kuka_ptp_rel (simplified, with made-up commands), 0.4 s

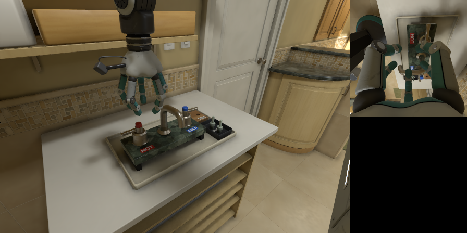R joints -10 31 105 0 44 75, 578 93 248, 0 0 -100, 42 -91 0, 60, tips 0 -38 146, 35 -12 146, 22 30 147, -23 31 146, -36 -11 147. Torso joints 861. Base. Camera 205 346 469, 61 -61 -51, -71 -71 0

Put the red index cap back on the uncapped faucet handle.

END
